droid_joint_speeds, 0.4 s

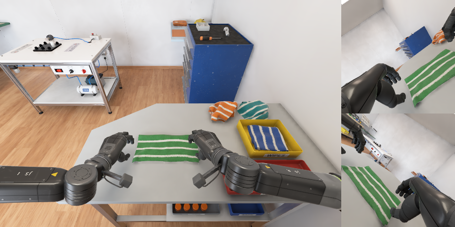R joints 54 51 -80 132 -1 -61 73, 436 -92 84, 42 16 -89, 83 34 45, 40, tips 15 19 124, 21 74 125, 4 74 125, -13 75 122, -28 77 109. L joints 78 60 -112 136 -13 -66 104, 432 160 83, 47 -15 -87, -86 12 -49, 36, tips 15 -22 124, 21 -72 125, 4 -73 125, -13 -73 121, -28 -74 109. Torso joints 278. Base. Head 0 40. Camera 102 0 574, 73 0 -68, 0 -100 0

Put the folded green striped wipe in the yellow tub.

[0.50, 0.01, -0.14, -0.26, 1.02, 0.52, -0.70, 0.58, 0.000, 0.000, 0.000, 0.000, 0.000, 0.000, 0.000, 0.000, 0.000, 0.000, 0.000, 0.000, 0.000, 0.000, 0.000, 0.24, 0.33, 0.06, 0.00, 0.47, 0.57, -0.13, 0.63, 0.000, 0.000, 0.000, 0.000, 0.000, 0.000, 0.000, 0.000, 0.000, 0.000, 0.000, 0.000, 0.000, 0.000, 0.000, 0.000, 0.000, 0.000, 0.000, 0.00, 0.00]
